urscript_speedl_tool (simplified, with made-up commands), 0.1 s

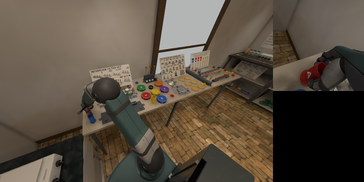R -420 651 483, 0 100 0, -78 0 63, 37, tips 15 20 124, 24 72 125, 6 73 125. Base. Head -38 41. Camera 709, 0 65 76, 100 0 0

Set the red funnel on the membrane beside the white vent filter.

speedl(in_tool([0.000, 0.000, 0.000, 0.00, 0.00, 0.00]), a=5)
rq_move(197)
set_thumb([0.001, -0.040, 0.001])
set_index([0.001, -0.010, 0.001])
set_middle([0.000, 0.012, 0.001])
set_base([0.000, 0.000, 0.00])
set_head([0.00, 0.00])
